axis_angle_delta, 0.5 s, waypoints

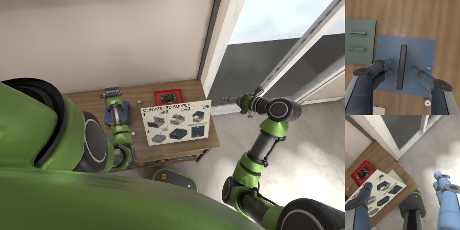R 523 -162 1239, 42 6 -91, -18 -97 -14, 126, tips 0 -75 146, 12 74 147, -12 74 147. L 416 556 996, -23 27 -94, 89 45 -9, 34, tips 0 25 145, 12 -26 147, -12 -26 147. Base. Camera 93 22 1824, 43 15 -89, 33 -94 0

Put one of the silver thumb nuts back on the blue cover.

right position: 0.1 0.0 0.0; rotation: 0.17 0.16 0.97 0.5; index: 0.0 0.0 0.0
left position: 4.7 -2.5 3.2; rotation: 0.13 -0.73 -0.67 13.8; gripper: 5.7; thumb: 0.0 1.2 0.0; index: 0.0 -1.0 0.0; middle: 0.0 -1.1 0.0
base: 0.0 0.0 0.0
